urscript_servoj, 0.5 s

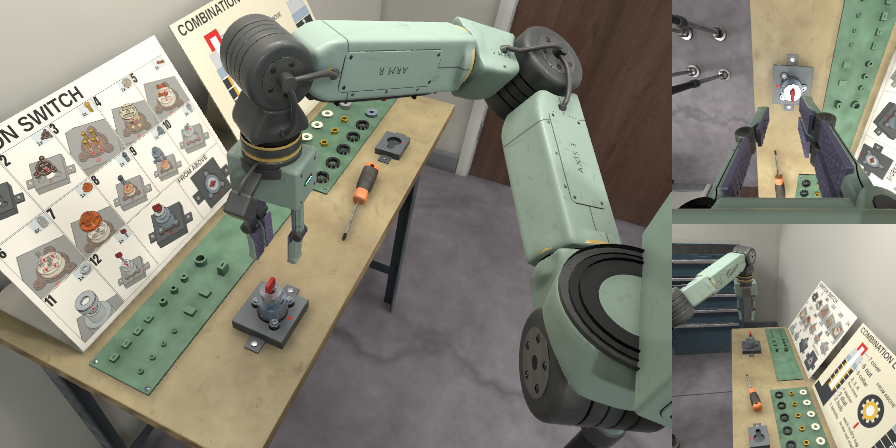R joints 69 108 -65 119 -63 101 -37, 596 -28 994, 1 0 -100, 100 6 1, 34. Torso joints 610. Base. Camera 359 332 1457, 28 -65 -71, -90 -43 4
servoj([1.2027, 1.8786, -1.1407, 2.0810, -1.0913, 1.7655, -0.6388])
rq_move(182)
set_torso([0.610])
set_base([0.000, 0.000, 0.0000])

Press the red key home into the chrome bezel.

servoj([1.2137, 1.8957, -1.1014, 2.0765, -1.0521, 1.7893, -0.6337])
rq_move(123)
set_base([0.000, 0.000, 0.0005])
